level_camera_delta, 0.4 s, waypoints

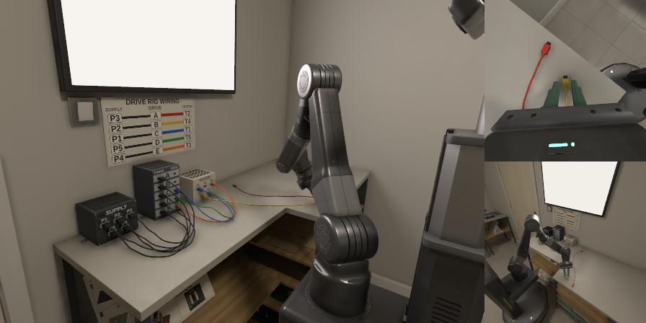R 329 431 1074, 49 87 7, 15 -1 -99, 23. Base. Camera 459, 0 25 97, 100 -2 0

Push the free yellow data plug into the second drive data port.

R503513500500500500500 B500500500
